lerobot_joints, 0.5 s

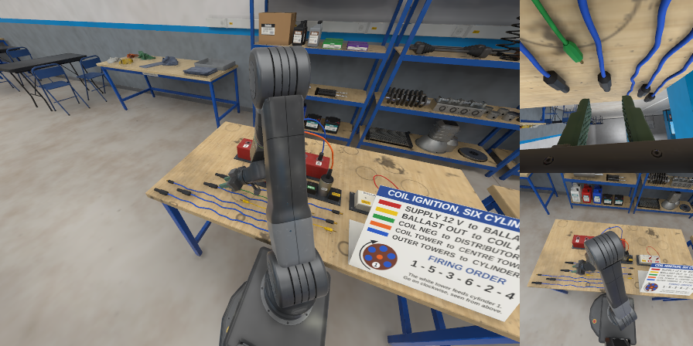R joints -34 40 104 92 42 47, 353 383 66, 0 81 -59, -100 -1 0, 35. Torso joints 453. Base. Head 22 44. Camera -93 32 658, 67 26 -70, 37 -93 0
{"j1.pos": -34.3, "j2.pos": 39.7, "j3.pos": 104.2, "j4.pos": 91.6, "j5.pos": 42.2, "j6.pos": 46.6, "grip.pos": 32, "t1.pos": 453.3, "forward.pos": 0.0, "left.pos": 0.0, "turn_left.pos": 0.0, "pan.pos": 21.6, "tilt.pos": 44.2}

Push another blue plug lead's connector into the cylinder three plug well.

{"j1.pos": -37.6, "j2.pos": 44.4, "j3.pos": 100.3, "j4.pos": 94.8, "j5.pos": 40.6, "j6.pos": 45.3, "grip.pos": 32, "t1.pos": 453.4, "forward.pos": 0.0, "left.pos": -0.2, "turn_left.pos": 0.0, "pan.pos": 21.6, "tilt.pos": 44.2}
